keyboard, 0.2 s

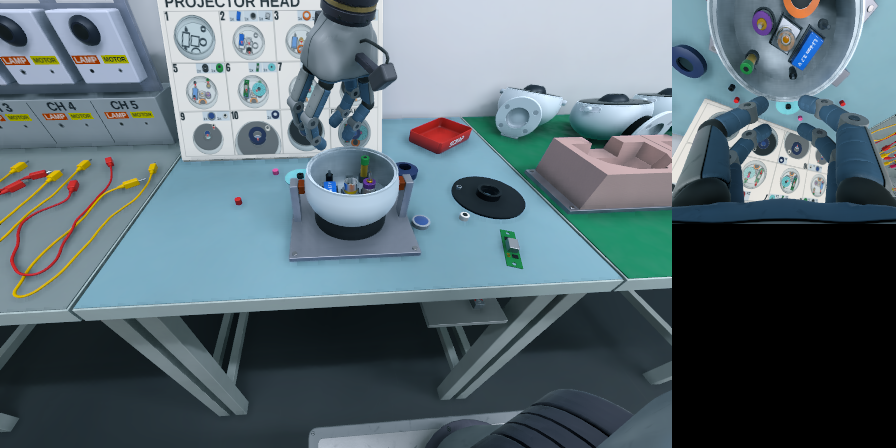R -12 177 403, -16 96 22, -81 0 -58, 32, tips 18 -24 147, 18 24 146, -18 24 146, -18 -24 146. Base. Head -4 43. Camera 1071, 0 68 73, 100 0 0

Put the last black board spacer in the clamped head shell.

> d15 r3 w18 e17 z7
